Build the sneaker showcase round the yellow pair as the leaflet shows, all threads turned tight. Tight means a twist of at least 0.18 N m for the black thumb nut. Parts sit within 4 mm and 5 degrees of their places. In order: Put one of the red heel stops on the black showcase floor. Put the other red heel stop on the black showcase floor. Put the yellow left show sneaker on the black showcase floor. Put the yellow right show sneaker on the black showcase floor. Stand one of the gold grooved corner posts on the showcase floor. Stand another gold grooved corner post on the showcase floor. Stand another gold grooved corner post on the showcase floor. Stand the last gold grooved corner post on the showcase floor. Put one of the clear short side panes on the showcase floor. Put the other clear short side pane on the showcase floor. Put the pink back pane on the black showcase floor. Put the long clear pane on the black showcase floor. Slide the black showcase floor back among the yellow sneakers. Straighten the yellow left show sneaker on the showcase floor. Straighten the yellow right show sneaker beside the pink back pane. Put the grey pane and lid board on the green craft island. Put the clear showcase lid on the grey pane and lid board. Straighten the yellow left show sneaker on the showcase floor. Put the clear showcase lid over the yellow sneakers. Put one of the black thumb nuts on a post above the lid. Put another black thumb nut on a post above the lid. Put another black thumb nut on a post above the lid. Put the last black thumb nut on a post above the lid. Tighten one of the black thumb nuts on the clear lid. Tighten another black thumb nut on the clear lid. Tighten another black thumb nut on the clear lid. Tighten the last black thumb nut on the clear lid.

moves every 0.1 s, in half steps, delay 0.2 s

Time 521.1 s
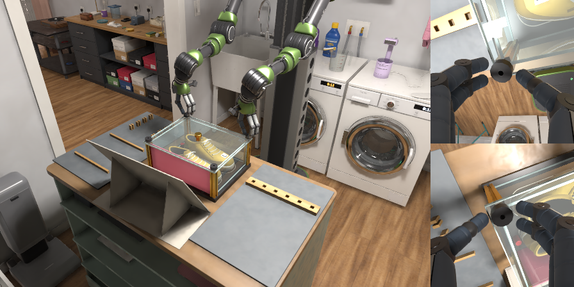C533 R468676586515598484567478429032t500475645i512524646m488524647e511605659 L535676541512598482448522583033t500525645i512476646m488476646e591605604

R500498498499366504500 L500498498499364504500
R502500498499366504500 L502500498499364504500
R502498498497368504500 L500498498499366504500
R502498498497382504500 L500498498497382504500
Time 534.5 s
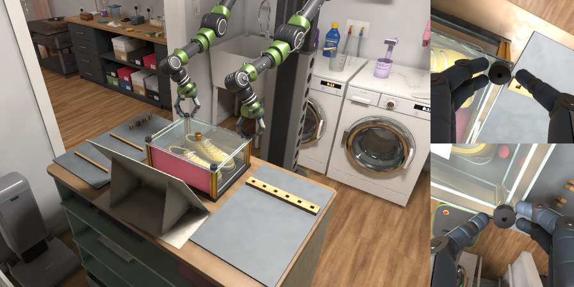C533 R469677586495600501401495510031t500476646i512524647m488524647e501596657 L537677540496600502595505470032t500525645i512476646m488476647e581596604

Rt500505500i500494500m500499499 L505498505t500496499i500504499m500504499
R505498503498502500500t500502499i500497499m500495499 L505498503500502502500t500487496i500511497m500510497
R505498503498514500500t500509496i500492497m500489497 L505498503500512502500t500483493i500514495m500513495
R504498503500528500500t500515494i500488495m500485495 L505498503500528500500m500513495
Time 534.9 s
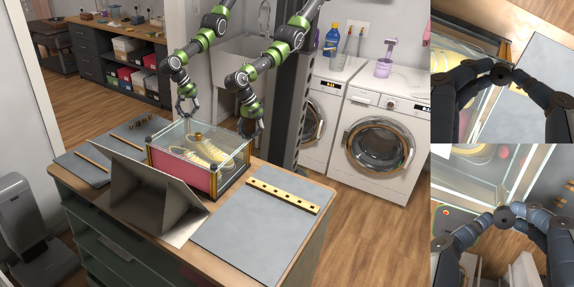C533 R469678585495600501401495510020t500482646i512518648m488520647e501596657 L536678540496600502595505470020t500519646i512482647m488482647e581597604

R504496503500548500500t500516493i500487494m500484494 L504496503500548500500t500484493i500513495m500514495
R504496503500562502500t500517492i500486494m500483493 L504496503500564500500t500483493i500514495m500515495
R504496503500572502500 L502496502500572500500t500481491i500515494m500517493
R504496501500574500500t500512495i500490496m500487495 L502496502498574500500t500480491i500517494m500518493
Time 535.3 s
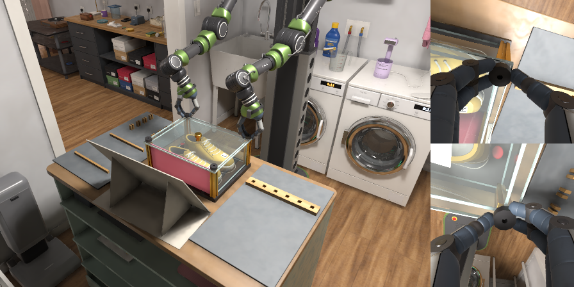C533 R469678585496600502404495529017t500484644i512516646m488519647e502600659 L537678540496600503587505452017t500517645i512484646m488483646e583601607

R504494501498566500500t500514494i500488495m500485495 L502496502498566500500i500516494
R504494503498554500500t500516493i500486495m500483494 L504496503498556502500
R504496503498534500500t500518492i500484494m500481493 L504496503500536502500
hold
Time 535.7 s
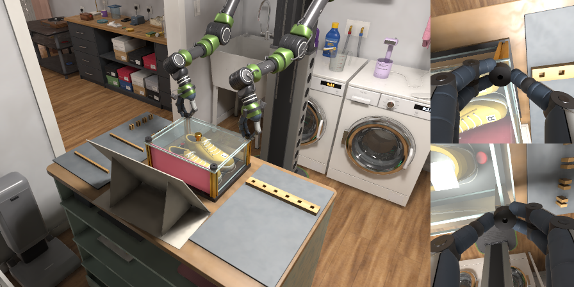C533 R469678585496600503425495566017t500484644i512516646m488518647e506608666 L536678539498600504560505420016t500517645i512484646m488483646e588608612

Rm500482493
hold
hold
R504494503500516502500 L504496503500514500500
R504494503500530500500 L502496502500530500500
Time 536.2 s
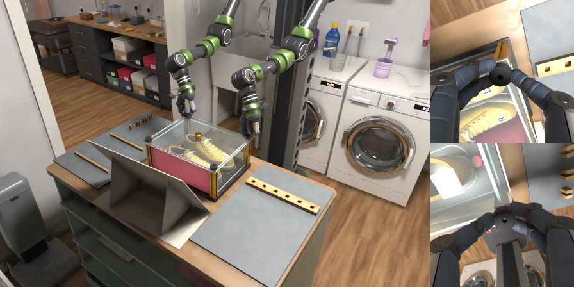C533 R469678585497600503432496573016t500484644i512516646m488518646e507611668 L536678539498600504551505414016t500517645i512484646m488483646e590611614

R504494501500540500500 L502496502500540500500
R504496501500540500500 L502496502500540500500
R504496501500528500500 L503496505500528500500
L503496505
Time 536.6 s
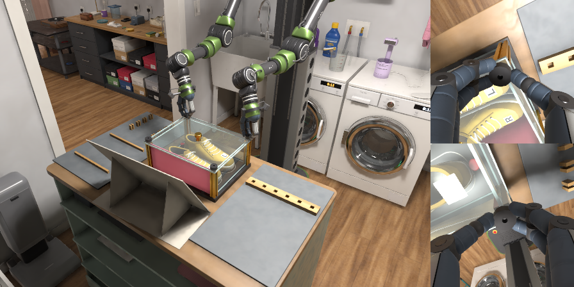C533 R469678585498600504443495582016t500484644i512516646m488518646e509612670 L536678539498600505539505408016t500517645i512484646m488483646e591612615

L503496505500506502500
R505494503
hold
hold
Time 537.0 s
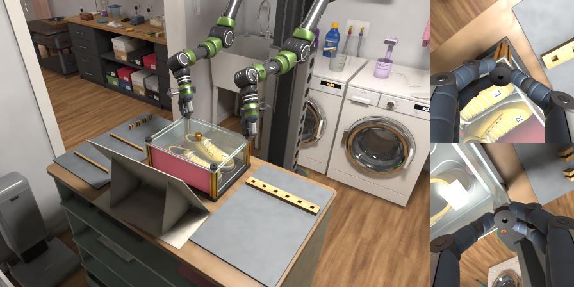C533 R469678585498600504454495588016t500484644i512516646m488518646e510614671 L536678539499600505527505404016t500517645i512485646m488483646e593614616

R504496503500516502500 L503496505500516500500
R504496503500530502500 L501496504500530500500
R504494503500540502500 L501496504500540500500
R504494501500540500500 L501496504500540500500
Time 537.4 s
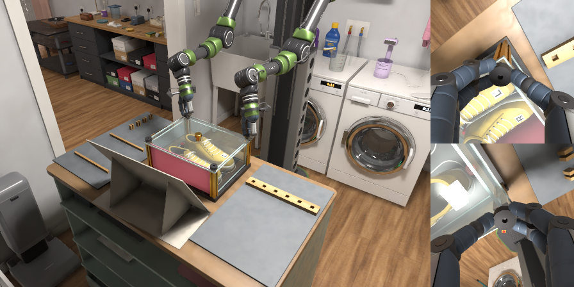C533 R469678585498600504454495589016t500484644i512516646m488518646e510614671 L536678539499600505527505404016t500517645i512485646m488483646e593614616

R504494501500528500500 L504496503500530500500
R506494501500516500500 L504496503
hold
hold
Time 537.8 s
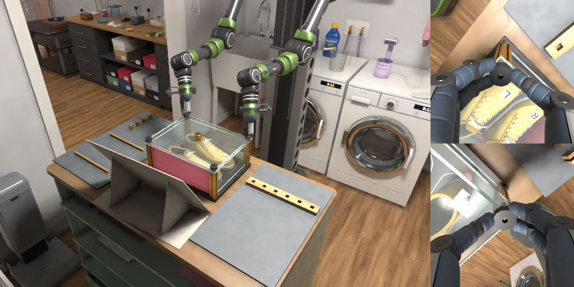C533 R468678585499600505476495597016t500484644i512516646m488518646e512616673 L536678539501600505504505400016t500517645i512484646m488484646e595616617

L503496505500502502500
hold
hold
R505496503500514500500 L503496505500516500500
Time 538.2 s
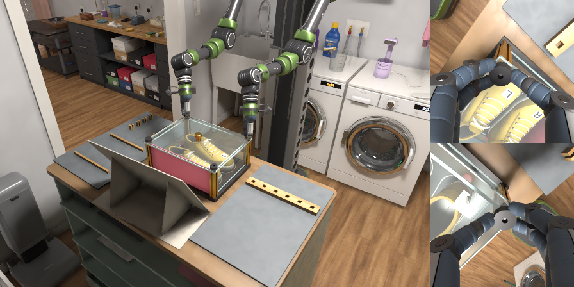C533 R468678585499600505478495597016t500484644i512516646m488518646e512616673 L536678539501600505501505400016t500517645i512484646m488484646e596616618

R504496503500530500500 L503496505500530500500
R504494503500540500500 L503496505500540500500
R504494503500540500500 L503496505500540500500
R506496501500530500500 L504496503500530502500
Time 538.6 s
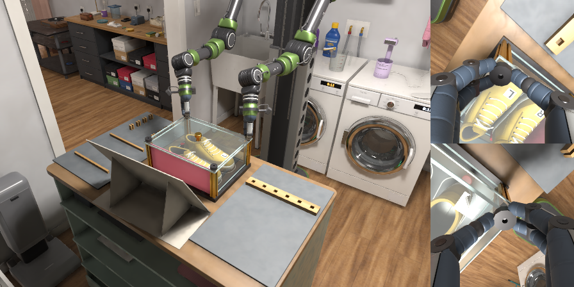C533 R468678585500600505485495599016t500484644i512515646m488518646e513617674 L536678539501600505494505400016t500517645i512484646m488484646e596617618

R506496501 Li500517493m500515494
hold
hold
hold
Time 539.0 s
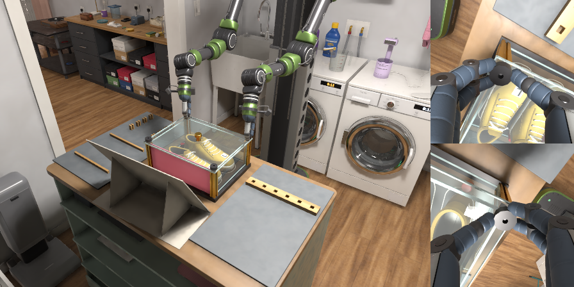C533 R468678585501600505503495600016t500484644i512515646m488518647e514618674 L536678539502600504477504403016t500517645i512484646m488484646e598618619

R505496503500510502500 L503496505502516500500
R505496503500520500500 L503496505502532500500
R505496503502526500500 L503496505500542500500
R506496501502526500500 L503496505500542500500
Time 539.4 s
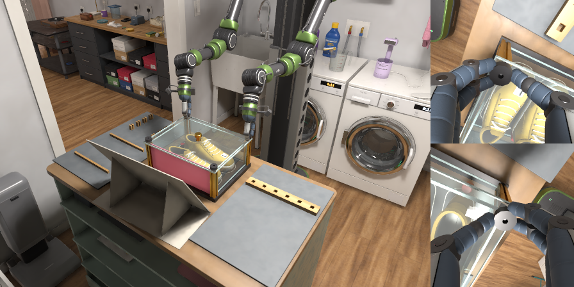C533 R468678585500600504506496600016t500484644i512515646m488518647e515618674 L536678539502600505472505404016t500517645i512484646m488485646e598618619

Ri500486494m500480492 L504496503500530500500
R506496501500510500500 L504496503
hold
hold
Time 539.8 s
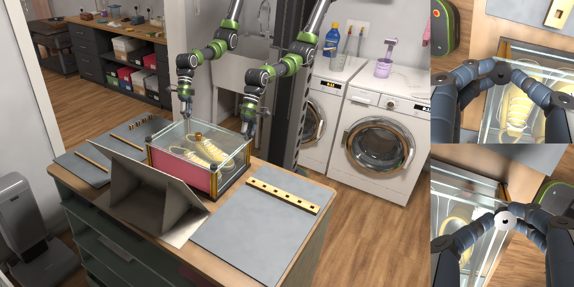C533 R468678585501600505518495598016t500484644i512515646m488518647e515618675 L535678539503600504453505412016t500517645i512484646m488485646e600619619

hold
R508494502t500509497i500493498m500490497 Lt500489496i500510496m500507497
R508492502t500499500i500499500m500499500 L505494503t500501500i500501500m500501500
Rt500499500i500502500m500501500 L505492503t500501500i500499500m500499500
R508492502t500498500i500503500m500502500 Lt500502500i500498500m500497500
Rt500497500i500504500m500503500 Lt500502500i500497500m500496500
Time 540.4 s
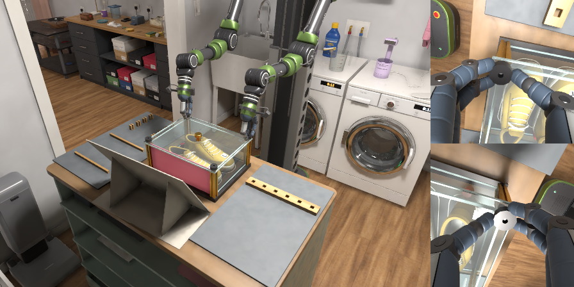C533 R468678585501600505519495598018t500482645i512515646m488519647e515618675 L535678540503600504452505413018t500519645i512483647m488485646e600619619

R506494501500498502500t500495500i500507500m500505500 L504496501502498500500t500505500i500494500m500493500
R504496501500478502500t500495500i500506499m500503499 L504496501500478500500t500505500m500493500
R502496500502452500500i500505499 L502496502500450500500m500495500
R502496502502418500500i500502500 L502496502498412500500t500501500m500498500
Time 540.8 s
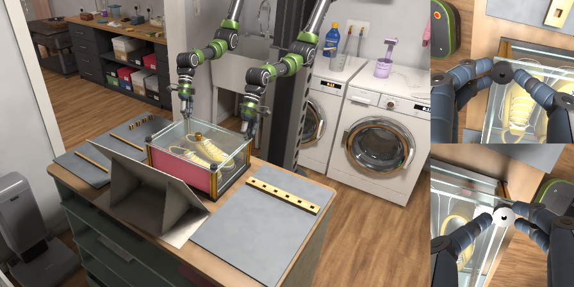C533 R469677585501600505520495598025t500479645i512520647m488522647e516618675 L536677540503600504451505413025t500522645i512480647m488481646e600618619

R502496502500390500500 L502496502498384500500
R503498505500374500500 L504496501496366499500
R504496503498368498500i500499500 L504496503496360499500
R505498503498368498500 L504498501496358499500
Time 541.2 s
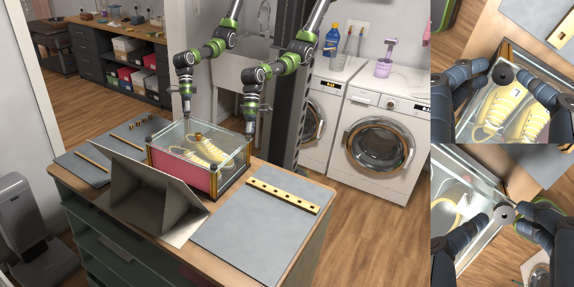C533 R469677585498600506477494597033t500475645i512525646m488524646e512616673 L536677540501600505495505400034t500526645i512476647m488476646e596617618

R504498503498372498500 L504498501498362500500
R505500503498386498500 L506500501498378498500
R505500503500408500500 L505500503498402498500
R505498505500442500500 L507498505498440498500
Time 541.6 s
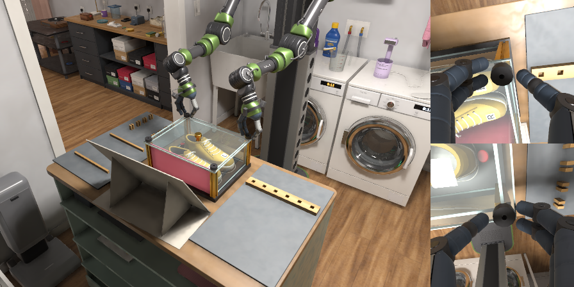C533 R469677585495600503414495550032t500475645i512525646m488524646e505606664 L536677540497600503572504431034t500526645i512476647m488476646e587607611

R503496505500472500500 L505496505500472500500
L505496505
R503496505
L503498505500500500500
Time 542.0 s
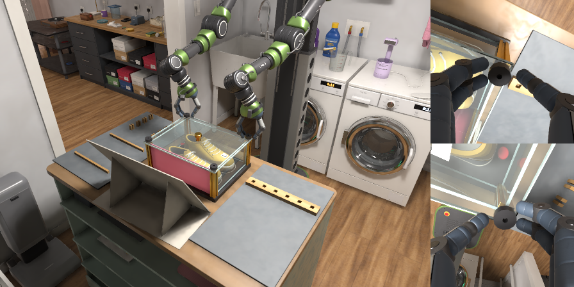C533 R469677585495600500401495511032t500475645i512525646m488524646e501598658 L537677540497600501595503468034t500526645i512476647m488476646e581597605

L504498503
hold
Rt500503500i500496500m500497500 Lt500496500i500505500m500504500
Rt500510500i500489500m500490500 L504498503t500489500i500506500m500510500
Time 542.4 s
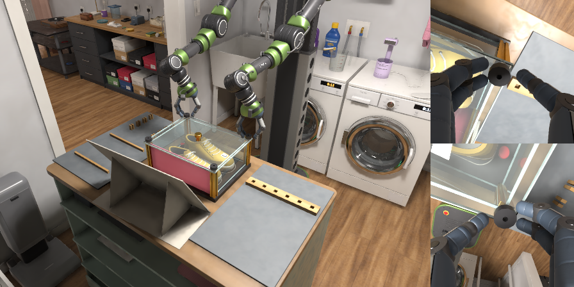C533 R469677585495600500401495509032t500475645i512525646m488524646e501597657 L537677540497600501595503470034t500526645i512476647m488476646e581597604

R503500505t500504499i500496499m500496499 L504500503i500506500m500510500
Rt500501500i500498500m500498500 Lt500495500i500506500m500499500
Rt500501500i500498500m500498500 Li500501499m500502499
Rt500510497i500491498m500492498 Lt500491496i500506497m500509497
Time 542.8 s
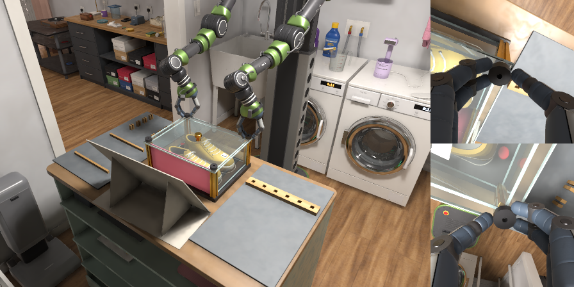C533 R469677585495600500401495510022t500481645i512519647m488520647e501597657 L537677540497600501595503470023t500519646i512480647m488480647e580596604

R505498503500502500500t500516494i500487496m500487496 L504498503500502500500t500485493i500511495m500515495
R505496503500514500500t500512496i500490497m500490497 L504498503500514500500t500485493i500512496
R505496503500530500500t500512495i500489496m500489496 L504496503500530500500t500486494
R504496503500550500500t500513495i500487496m500487496 L502496502500550500500
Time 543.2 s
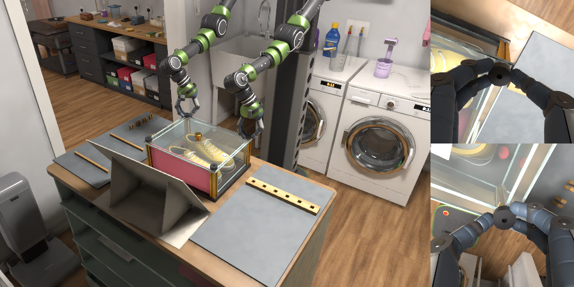C533 R469678585495600500401495510018t500483644i512518646m488518646e501597657 L537678540497600501595503470018t500517645i512482646m488481647e580596604

R504496501500566500500t500515494i500486495m500485495 L502496502500564500500t500484493i500513496m500515495
R504496503500566500500t500517493i500484494m500483494 L502496502500566500500t500482492i500515495m500516494
R503496505500558500500t500518492m500481493 L503496505500558500500t500480491i500517494m500518494
R507498507500538500500i500487494m500480492 L502496502498538502500m500518493
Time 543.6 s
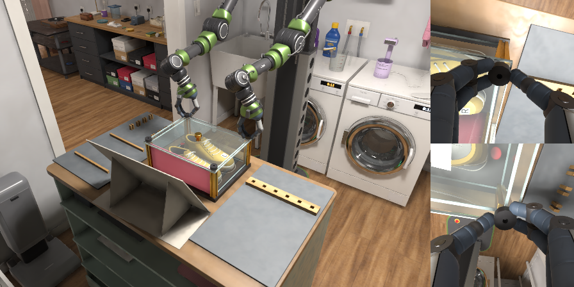C533 R469678585495600502406495534017t500483644i512516646m488519647e503603661 L536678539498600502585503447018t500516645i512482646m488482646e583602608

Li500515494
Li500512495m500519493
hold
R509498508500502498500
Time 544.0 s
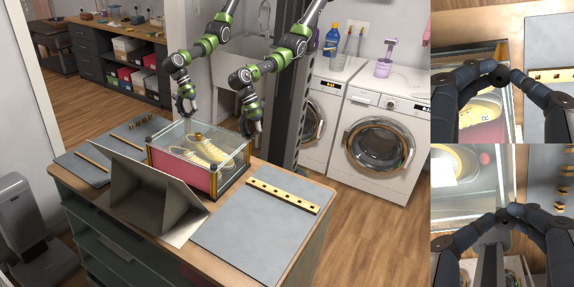C533 R469678584495600503418495557016t500484644i512514646m488520647e505607665 L537678540498600503569503428016t500516644i512485646m488481647e587608612

hold
L500496502
L500496502500504500500
R509498508500510500500 L500496502500516500500
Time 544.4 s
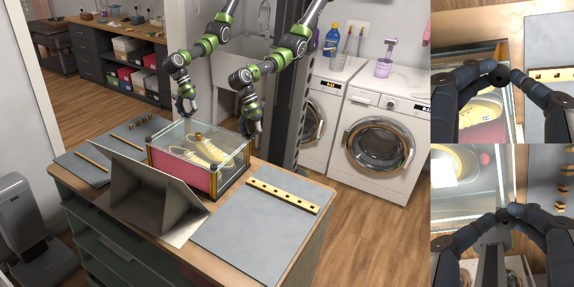C533 R469678584496600502418495557016t500485644i512514646m488520647e505607665 L537678540498600503568503427016t500516645i512485646m488481647e587608612

R507498507500520500500 L500496502500530500500
R507498507502526500500t500516493i500489495m500479491 L500496502500540502500
R509496508502526498500 L500496502500540502500
R509496508500518498500 L501496504500528502500
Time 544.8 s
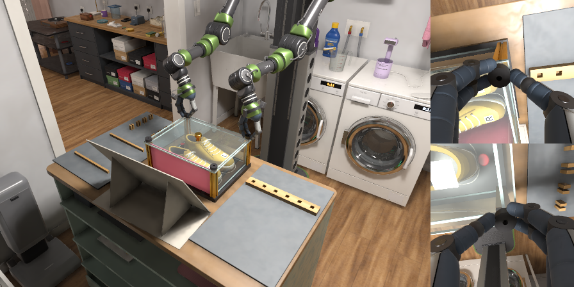C533 R469678584496600502420495560016t500485644i512514646m488520647e506608666 L537678540499600503564503424017t500516645i512485646m488481647e588609613

hold
R509498508500506500500 L503496505500506500500
hold
hold
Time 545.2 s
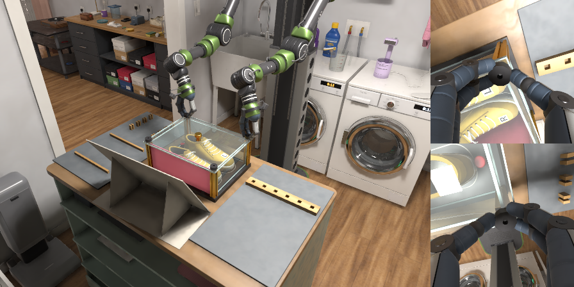C533 R469678584497600503428495569016t500484644i512513645m488521647e507610667 L536678539499600503547503412016t500516645i512483646m488484646e590612615

R509496508t500512495i500493497m500483493 L503496505500510500500
R509494508t500504498i500497499m500494498 L503496505500518500500
Rt500499500i500501500m500501500 L503496505500524502500i500515494m500515493
Rt500498500i500502500m500502500 L503496505500524502500
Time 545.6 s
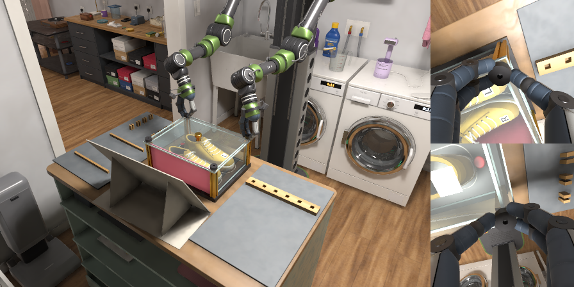C533 R469678584496600503428495570016t500484644i512514645m488521647e507610667 L536678539499600503545503411016t500516644i512483646m488484646e590612615

Rt500497500i500502500m500503500 L505496505500518500500
R505496505t500496500i500503499m500504500 L505496505500510500500
Rt500495501i500506500m500502500
Rt500495501i500507500
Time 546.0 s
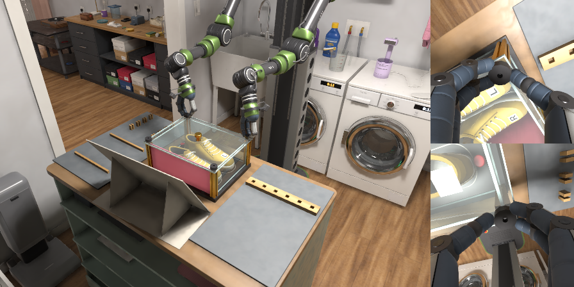C533 R469677585496600503429495570022t500482644i512518646m488523647e507610668 L536678539499600503534503406016t500516645i512483646m488485646e592613616

Ri500507501
Ri500503501m500499500
Rt500498501i500500501
R504496503i500499500
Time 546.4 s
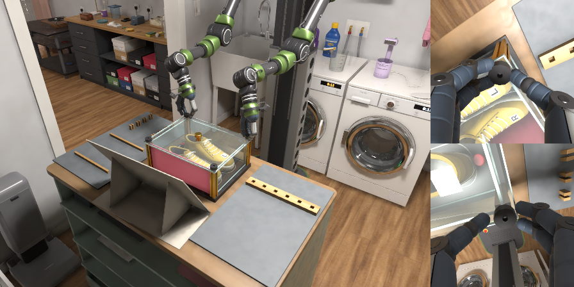C533 R469677585497600503429495570032t500476645i512524646m488525647e507610668 L536678539499600503532503405016t500516645i512482646m488485646e592613616

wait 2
R504494503t500492500i500508500m500508500 Lt500490496i500509497m500507497
R504492503t500485500i500515500m500515500 L505494505t500501500i500501500m500501500
Lt500501500i500499500m500499500
L505494505t500502500i500497500m500497500
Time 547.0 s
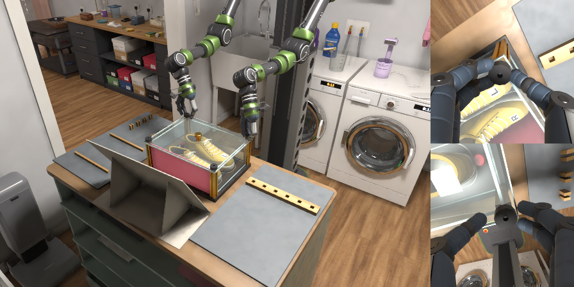C533 R469677585497600504429495570037t500472646i512526647m488526647e507610668 L536678539499600503532503405017t500517645i512482646m488484646e592613616

R504496503 L505494503t500502500i500496500m500496500
R504494503 L505492503t500507500i500492500m500491500
R502482502 L504482501t500518500i500485500m500481500
R503468505 L504466503t500519500i500483500m500480500
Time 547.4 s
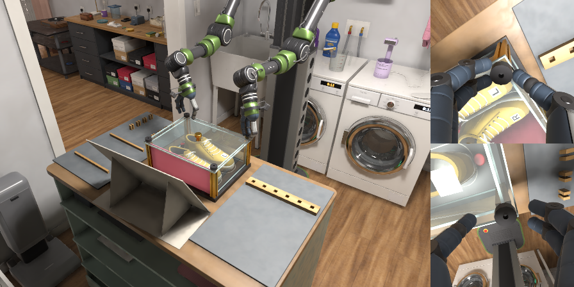C533 R470676585496600503429495570062t500460646i512539647m488539647e507610668 L536677540499600503532503405025t500521645i512478647m488480647e592613616

R509444514502500502500 L511438516502500500500t500513500m500487500
R522426533503500505500 L526416536506500501500
R544422564509500508500 L546404566513500505500
R565430593512500511500 L564404590517500505500
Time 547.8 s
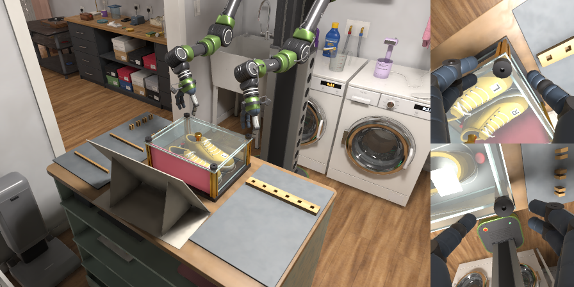C533 R470670586496600504429494570063t500459646i512539647m488539647e508611669 L537670541499600504532504405061t500539645i512462647m488461647e593614617

R573440602514500513500 L571412602521500506500
R570450598514500513500 L566422597519500506500
R552462576511500508500 L551442573515500505500
R535476550509500506500 L533462547512500502500
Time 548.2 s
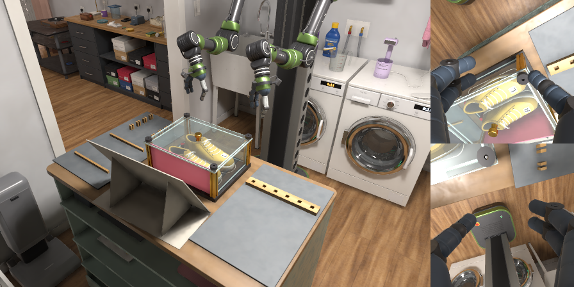C533 R481658601489599510430485570063t500459646i512539647m488539647e517621678 L548653556495599513531514406063t500540645i512461647m488461647e601621624

R517488526 L516482524
L506492509
hold
hold
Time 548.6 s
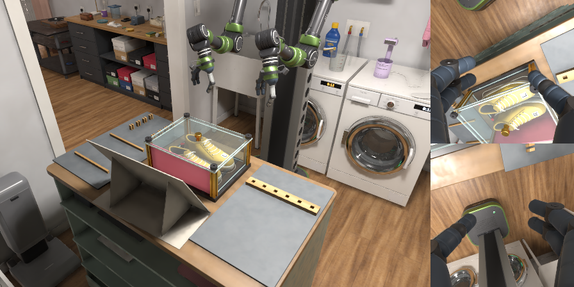C533 R486654610485598514430480569063t500459646i512539647m488539647e522625685 L553647564493598519531520407063t500540645i512461647m488461647e605624627

hold
hold
hold
hold
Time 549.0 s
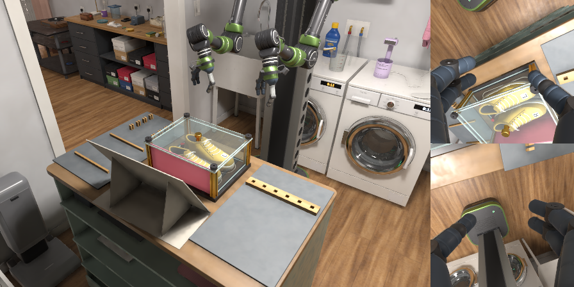C533 R486654610485598514430479569063t500459646i512539647m488539647e522625685 L553647564494598519531520407063t500540645i512461647m488461647e605624627

hold
hold
hold
hold
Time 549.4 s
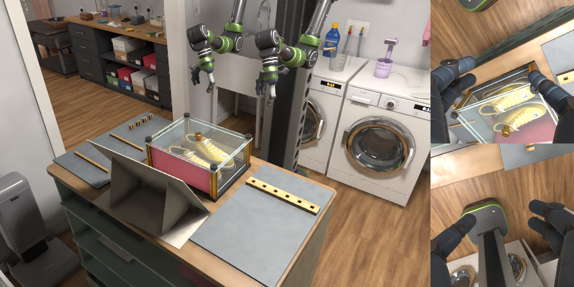C533 R486654610485598514430479569063t500459646i512539647m488539647e522625685 L553647564494598520531520407063t500540645i512461647m488461647e605624627

hold
hold
hold
hold
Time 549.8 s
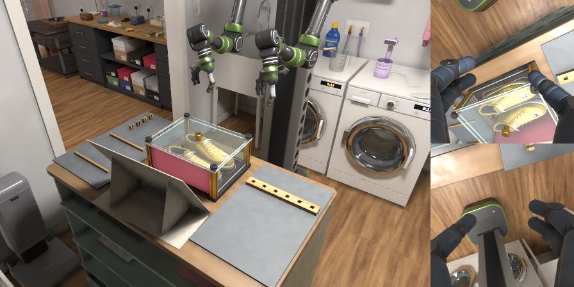C533 R486654610485598514430479569063t500459646i512539647m488539647e522625685 L553647564494598519531520407063t500540645i512461647m488461647e605624627

hold
hold
hold
hold
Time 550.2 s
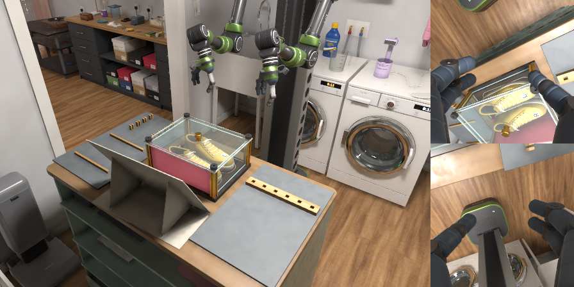C533 R486654610485598514430479569063t500459646i512539647m488539647e522625685 L553647564494598519531520407063t500540645i512461647m488461647e605624627

done
